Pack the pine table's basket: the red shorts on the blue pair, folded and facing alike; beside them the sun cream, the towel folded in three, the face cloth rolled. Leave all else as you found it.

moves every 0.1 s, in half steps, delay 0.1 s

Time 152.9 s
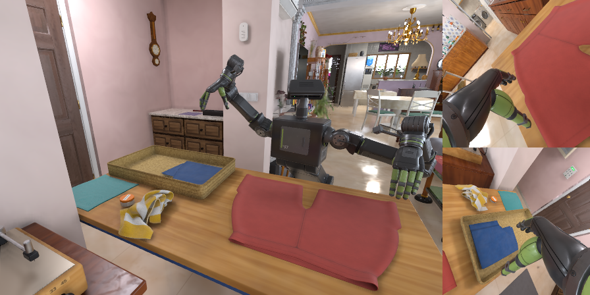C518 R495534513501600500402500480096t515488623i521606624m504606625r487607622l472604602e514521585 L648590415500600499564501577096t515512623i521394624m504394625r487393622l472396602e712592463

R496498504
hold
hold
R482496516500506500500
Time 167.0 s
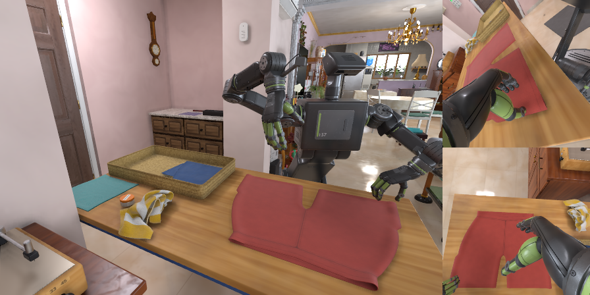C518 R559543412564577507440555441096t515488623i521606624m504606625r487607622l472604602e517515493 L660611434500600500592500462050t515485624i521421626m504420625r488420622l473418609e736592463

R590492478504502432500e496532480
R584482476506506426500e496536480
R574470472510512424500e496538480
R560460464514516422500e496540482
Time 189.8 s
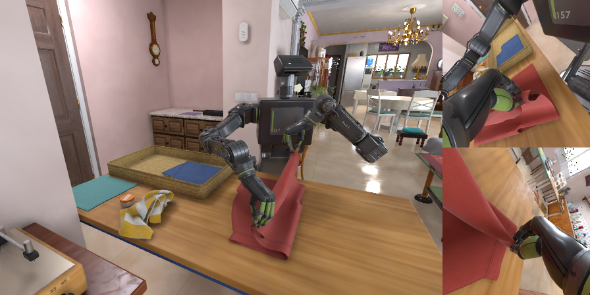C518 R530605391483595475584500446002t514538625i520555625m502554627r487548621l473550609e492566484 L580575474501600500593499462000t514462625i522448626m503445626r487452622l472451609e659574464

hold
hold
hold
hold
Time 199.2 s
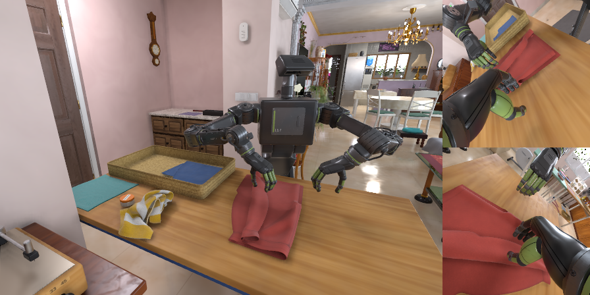C518 R542602442500600500589500455036t515522625i521573625m504573625r488573622l473575609e471568507 L599598429500600500589500454046t515484624i521423625m504423625r488423621l472421609e672566465

R514530506500482500500t500509498i500495499m500498500
R516528504498482500500t500503499i500498499m500499500
R514526504498484500500t500507499i500496499m500498500
R508516504500490500500t500495501i500501500
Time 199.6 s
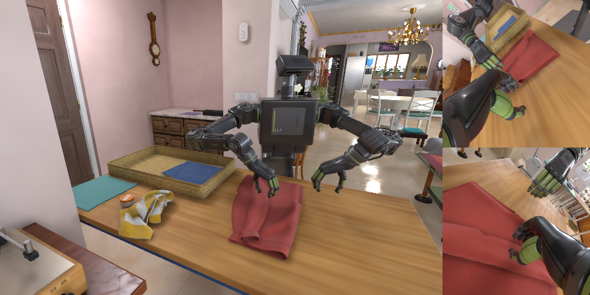C518 R545609443500600500594500467027t515528623i521569625m504571625r488571622l473573609e473572505 L599598429500600500589500454046t515484624i521423625m504423625r488423621l472421609e672566465

Ri500502501
Ri500502501
hold
hold
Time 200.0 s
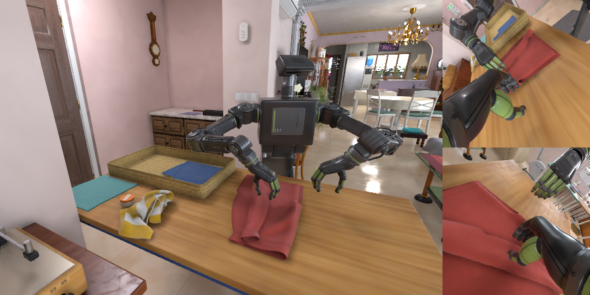C518 R545611443500600500595500470032t515524624i521570625m504570625r488571622l473573609e474573505 L599598429500600500589500454046t515484624i521423625m504423625r488423621l472421609e672566465

R502502502
R502506502
R500508502
R500508502
R500508502
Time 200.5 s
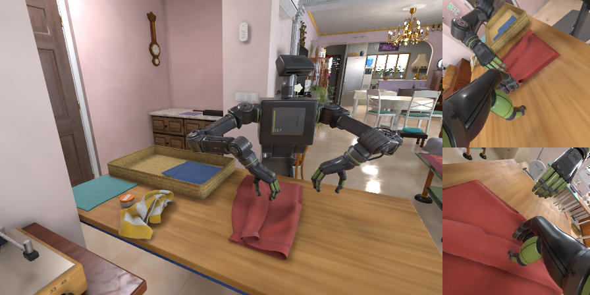C518 R546612443500600500595500470032t515523624i521570625m504570625r488571622l473573609e474573505 L599598429500600500589500454046t515484624i521423625m504423625r488423621l472421609e672566465

R502508502
R502508502
R502508502
R500508502
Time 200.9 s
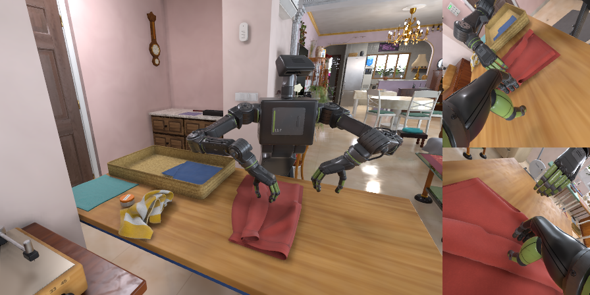C518 R546615443500600500595500470032t515523624i521570625m504570625r488571622l473573609e474574505 L599598429500600500589500454046t515484624i521423625m504423625r488423621l472421609e672566465

R500508502
R502508502
R502508502
R502508502
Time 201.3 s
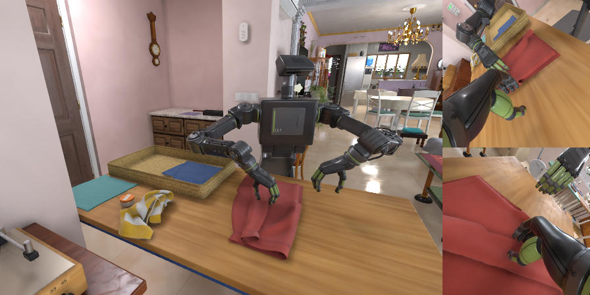C518 R546617443500600500595500470032t515523624i521570625m504570625r488571622l473573609e474575506 L599598429500600500589500454046t515484624i521423625m504423625r488423621l472421609e672566465

R502508502
R502508502
R500506500
R500504502
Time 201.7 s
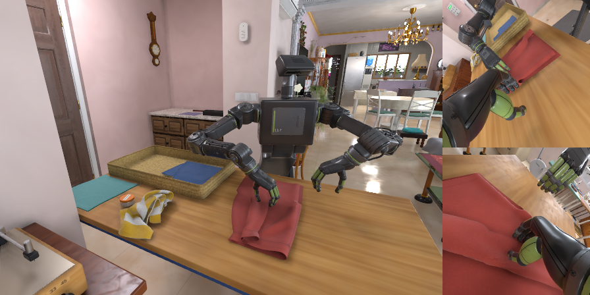C518 R546619443500600500595500470032t515523624i521570625m504570625r488571622l473573609e474576506 L599598429500600500589500454046t515484624i521423625m504423625r488423621l472421609e672566465

R502496502
hold
hold
R500500502
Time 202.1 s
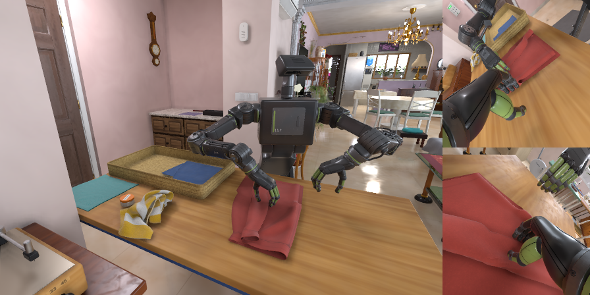C518 R546619443500600500595500470032t515523624i521570625m504570625r488571622l473573609e474576506 L599598429500600500589500454046t515484624i521423625m504423625r488423621l472421609e671566465

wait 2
R498498502t500505500i500495500m500496500r500495500l500495500
R494498502
R494498504i500495500m500496500r500495500l500495500
R494498504t500504500i500494500m500496500r500495500l500495500
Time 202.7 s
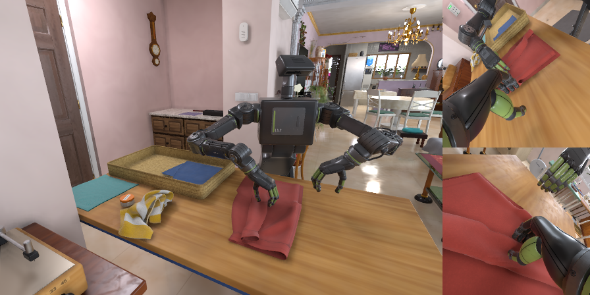C518 R545619443500600500595500470026t515526624i521567626m504567625r488568622l473569609e474576506 L599598429500600500589500454046t515484624i521423625m504423625r488423621l472421609e671566465

R494498504t500504500m500496500r500495500l500495500
R494498504i500494500m500496500r500495500l500495500
R494498504t500504500i500494499m500496500r500494500l500495500
R494498504i500494500m500496500r500495500l500495500
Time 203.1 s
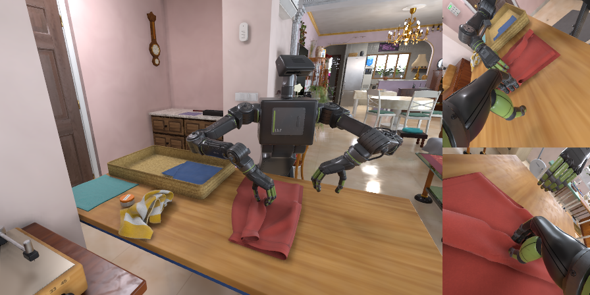C518 R544619444500600500595500470016t515531624i521561626m504563625r488562622l472563609e473575507 L599598429500600500589500454046t515484624i521423625m504423625r488423621l472421609e672566465

R494498504t500503500i500494500m500495500r500494500l500495500
R496498504t499503500i500495500m500495500r500494500l500495500
Rt500504500i500493499m500495500r500494500l500495500
R500500502t500504500i500493499m500495500r500494500l500495500
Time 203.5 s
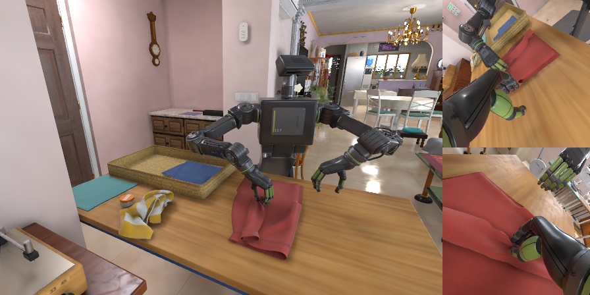C518 R542619444500600500595500470007t515534624i521555626m504557625r488555622l472557609e473575508 L599598429500600500589500454046t515484624i521423625m504423625r488423621l472421609e672566465

Rt500505500m500495500r500494499l500494500
Rt500506500i500494498m500495500l500495500
Rt500507500m500494500
Rt500504499i499497499m500496499
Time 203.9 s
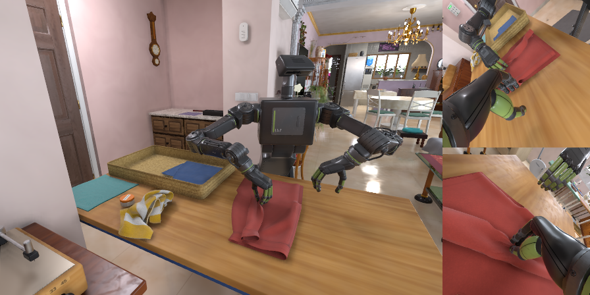C518 R542619444500600500595500470001t515536625i522551626m504553626r487549622l472550610e473575508 L599598429500600500589500454046t515484624i521423625m504423625r488423621l472421609e672566465

Rt501516495i498491497m500495498r500499500
Rt503528488i497484493m501492495
Rt505535483i497480490m501490494
hold
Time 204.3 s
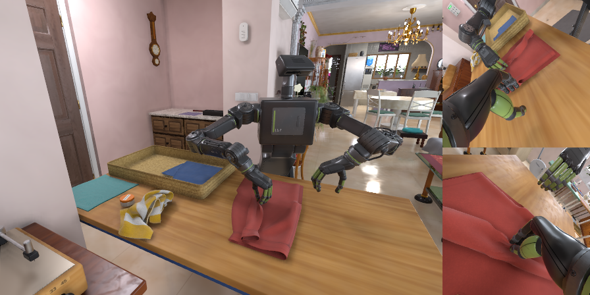C518 R542618445500600500595500470000t514537625i522550626m504550626r487547621l472549609e473575508 L599598429500600500589500454046t515484624i521423625m504423625r488423621l472421609e671566465

Ri495482491
hold
hold
hold
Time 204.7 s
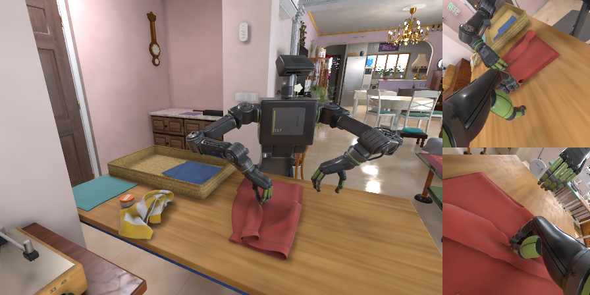C518 R542619445500600500595500470000t513540624i521550626m503550625r487547621l472549609e473575508 L599598429500600500589500454046t515484624i521423625m504423625r488423621l472421609e671566465

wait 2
R496490502
R494480502
R494476502
R494474502
R490476504
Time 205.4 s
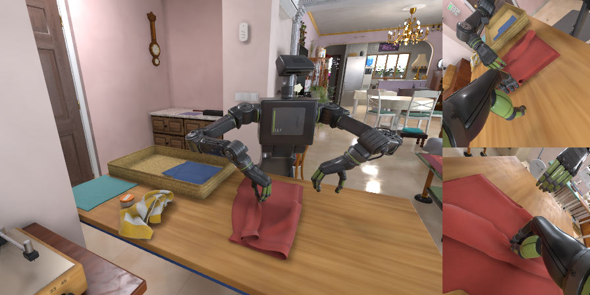C518 R541616445500600500595500470000t513540624i521550625m503550625r487547621l472549609e472574509 L599598429500600500589500454046t515484624i521423625m504423625r488423621l472421609e671566465

R488480506
R488482508500502500500
R488480508500504500500
R488480506
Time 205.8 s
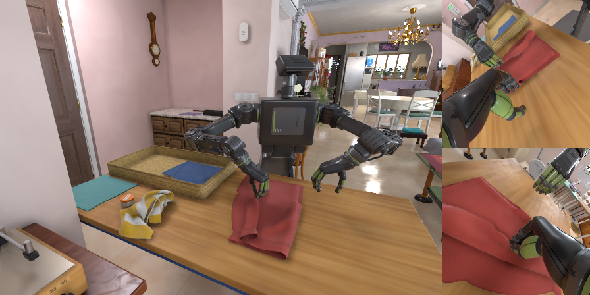C518 R538612446500600500595500469000t513540624i521550625m503550625r487547621l472549609e470572510 L599598429500600500589500454046t515484624i521423625m504423625r488423621l472421609e672566465

R488482506500502500500
R494488504
R500494502500502500500
R502498502
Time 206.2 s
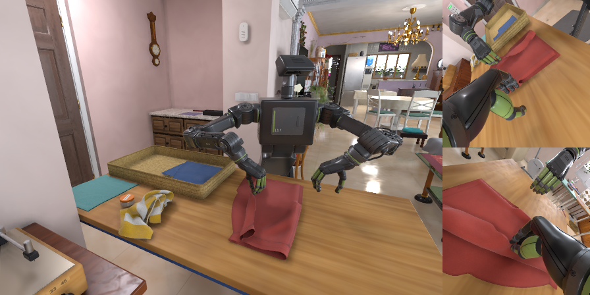C518 R536608446500600500595500467000t513540624i521550625m503550625r487547621l472549609e469570512 L599598429500600500589500454046t515484624i521423625m504423625r488423621l472421609e672566465

hold
hold
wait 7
R494492506498500496500
R484486510496500492500
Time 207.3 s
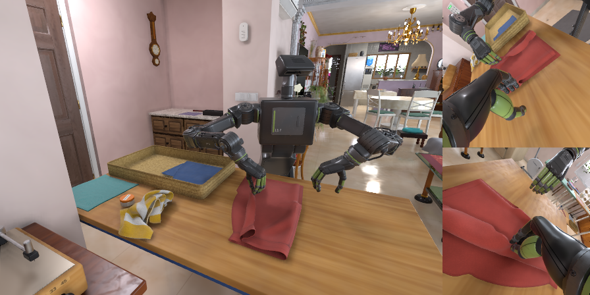C518 R536608447500600500594500467000t513540624i521550625m503550625r487547621l472549609e469570512 L599598429500600500589500454046t515484624i521423625m504423625r488423621l472421609e672566465

R480484512494500488500
R480484510496500488500
R480484510496500488500
R482486510496500488500
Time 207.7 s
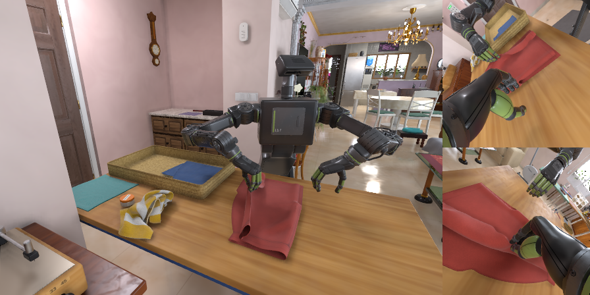C518 R532606448508600497594492467000t513540624i521550625m503550625r487547621l472549609e465569518 L599598429500600500589500454046t515484624i521423625m504423625r488423621l472421609e672566465

R482492512496500488500
R480500512496500490500
R480504510496500490500
R480504510496500490500
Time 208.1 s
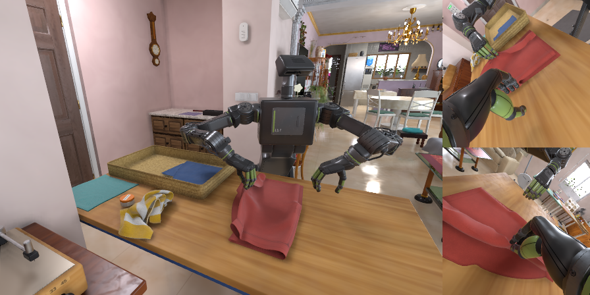C518 R528604450516598494593483467000t513540624i521550625m503550625r487547621l472549609e463568524 L599598429500600500589500454046t515484624i521423625m504423625r488423621l472421609e672566465

R480504510498500490500
R480504512498500490500
R480504512496500488500
R480504510496500488500
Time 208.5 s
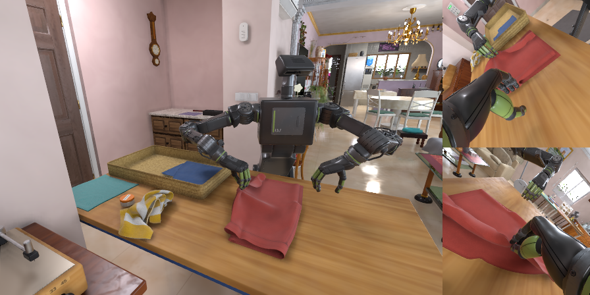C518 R524606452524597491591474468000t513539624i521550625m503550625r487547621l472549609e461568530 L599598429500600500589500454046t515484624i521423625m504423625r488423621l472421609e671566465

R482508510496500490500
R484512510496500492500
R486514510496500490500
R486514510496500490500
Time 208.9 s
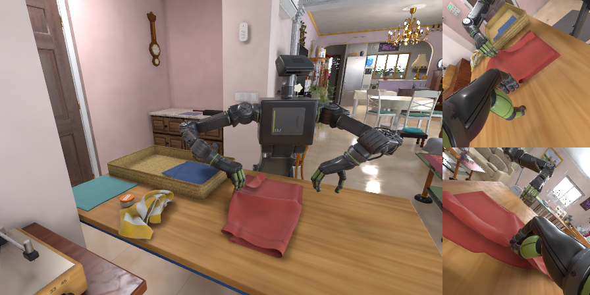C518 R520608454532594488589466469000t513539624i521550625m503550625r487547621l472549609e460567535 L599598429500600500589500454046t515484624i521423625m504423625r488423621l472421609e671566465

R484514510496500490500
R486512508498500492500
R492506506498500494500
hold
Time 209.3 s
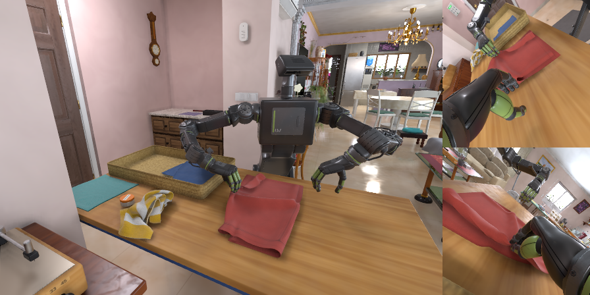C518 R516611456539591486586459470000t513539624i521550625m503550625r487547621l472549609e459567538 L599598429500600500589500454046t515484624i521423625m504423625r488423621l472421609e671566465

hold
hold
hold
hold
R506502502502500504500
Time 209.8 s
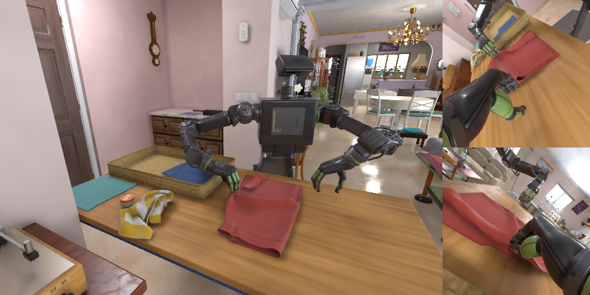C518 R516612456540591485585458470000t513539624i521550625m503550625r487547621l472549609e459567539 L599598429500600500589500454046t515484624i521423625m504423625r488423621l472421609e671566465

R508508500502500506500t505522490i499489495m501498498r499506501l499505501
R508508498502500506500t503500498i500508500m501511500r500513501l498517501
R506508500504500506500t502482500i500522500m500521500r500522501l500525500
R504504502504500508500t502477501i500521500m501519500r500522500l501521499
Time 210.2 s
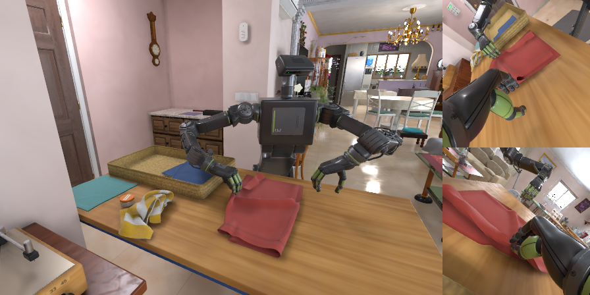C518 R517613455536592487587461469000t514540623i522554626m503556625r487556622l470559611e460568538 L599598429500600500589500454046t515484624i521423625m504423625r488423621l472421609e671566465

R502498502502500508500t500479501i499516499m501513500r500514499
R500494502500500506500t500492500i499508500m501507500r500507499l501505499
R500496504502500506500i499503500
R500496504502500506500
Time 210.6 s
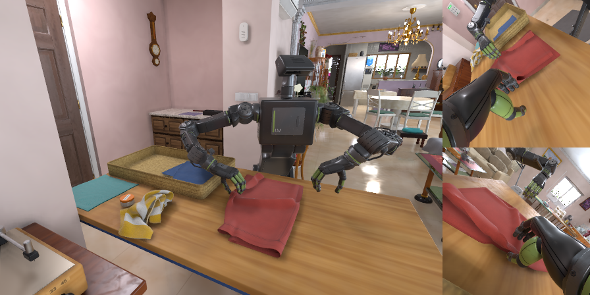C518 R517614455532594489589466469040t515518624i521574625m504573625r487574622l472576609e460568537 L599598429500600500589500454046t515484624i521423625m504423625r488423621l472421609e671566465

R500494504502500506500
R496490506504502510500
R490484508504504512500
R490480510504506514500
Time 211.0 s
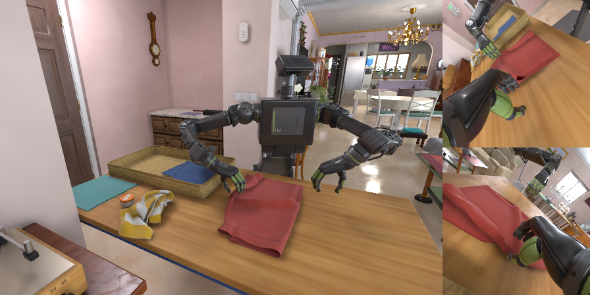C518 R516613456526596491590473467041t515519624i521574625m504575625r487574622l472577609e459566537 L599598429500600500589500454046t515484624i521423625m504423625r488423621l472421609e671566465

R490482510506504514500
R490482510506504514500
R490480510506504514500
R494478510506506514500
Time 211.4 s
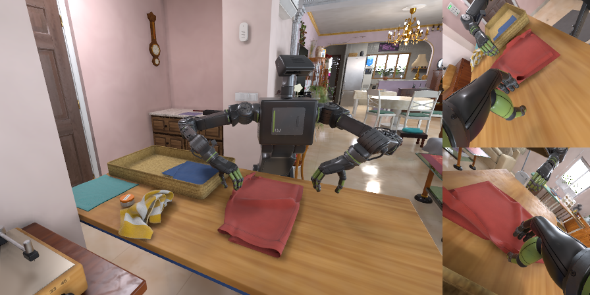C518 R512609458515599494591484463041t515519624i521574625m504575625r487574622l472577609e458563538 L599598429500600500589500454046t515484624i521423625m504423625r488423621l472421609e671566465

R500476508504508512500
R502476506504508512500
R502474506504508512500
R504474506504506512500
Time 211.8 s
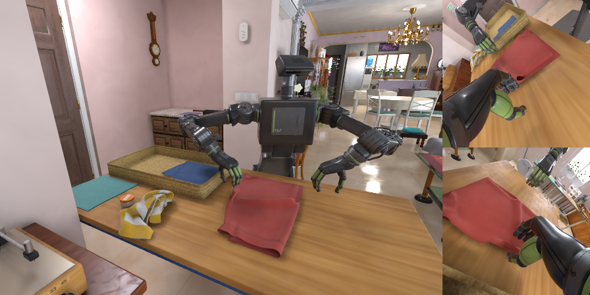C518 R511605460506600497590494457041t515519624i521574625m504575625r487574622l472577609e458560538 L599598429500600500589500454046t515484624i521423625m504423625r488423621l472421609e671566465

R504476506506506510500
R504484504504504506500
Re498492500
R500498502
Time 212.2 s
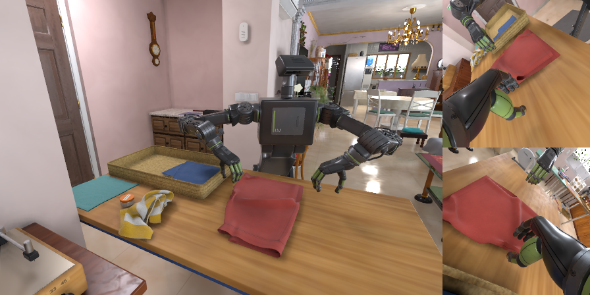C518 R512601461500600500589500454041t515519624i521574625m504575625r487574622l472577609e458559537 L599598429500600500589500454046t515484624i521423625m504423625r488423621l472421609e671566465

hold
hold
R504498500 L504498502 B500500499
R506498500 L508498502500498500500 B500500497
R508498498500498500500 L510498504 B501501495
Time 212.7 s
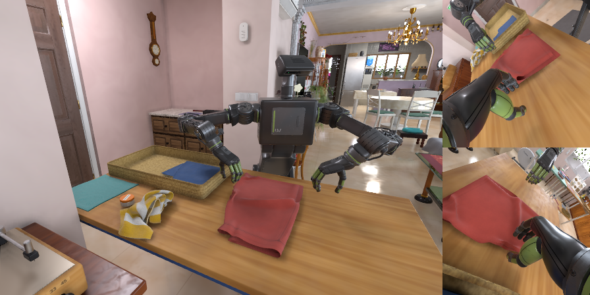C518 R511601461500600500589500454041t515519624i521574625m504575625r487574622l472577609e458558537 L599598429500600500589500454046t515484624i521423625m504423625r488423621l472421609e671566465

R510496496500496500500 L512498506500498500500 B501501492
R512496492500496500500 L516498506500496500500 B501501490
R514498490498496500500 L520498506500494500500 B501502489
R516498492498494502500 L522498506500494500500 B502502487
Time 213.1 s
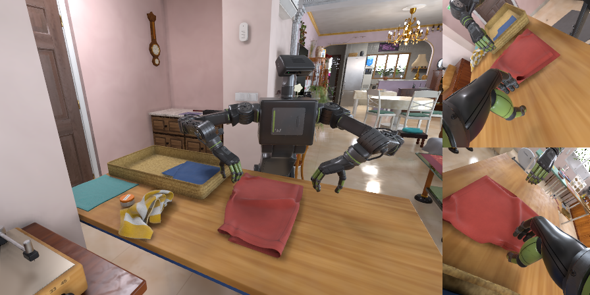C518 R511601461500600501589500454041t515519624i521574625m504575625r487574622l472577609e458560537 L599598429500600500589500454046t515484624i521423625m504423625r488423621l472421609e672567464

R518498490500494502500 L524498508500494502500 B502502485
R520498488500494500500 L526498508500494500500 B502502483
R520498486500492500500 L526498508500494500500 B502502482
R522498486500492500500 L530498510500492500500 B502503480
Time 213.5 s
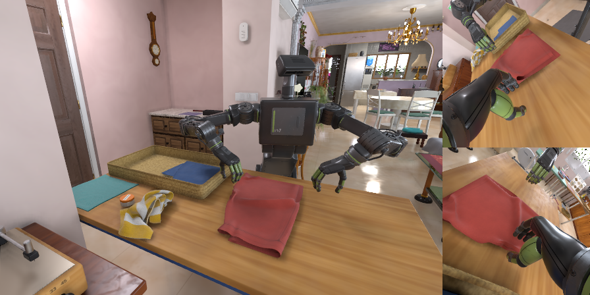C518 R512601461500600500589500454041t515519624i521574625m504575625r487574622l472577609e460562537 L599598429500600500589500454046t515484624i521423625m504423625r488423621l472421609e674567461

R524498484500492500500 L532500510500492500500 B502503479
R526496484500492500500 L534498510500492500500 B502503478
R524496484500492500500 L534498510500492500500 B502503477
R524498482500490500500 L534498510500490500500 B503503477
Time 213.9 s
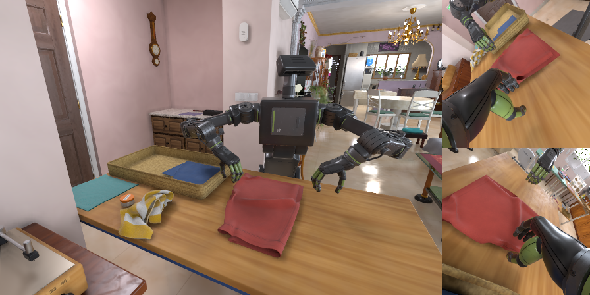C518 R512601461500600500589500454041t515519624i521574625m504575625r487574622l472577609e462565538 L599598429500600500589500454046t515484624i521423625m504423625r488423621l472421609e677568458

R526500482500490500500 L534498510500490500500 B503503477
R526498480500492500500 L536498510500490500500 B503503476
R526498482498492500500 L536498512500492500500 B503503476
R526498484498490500500 L534498512500492500500 B502503476
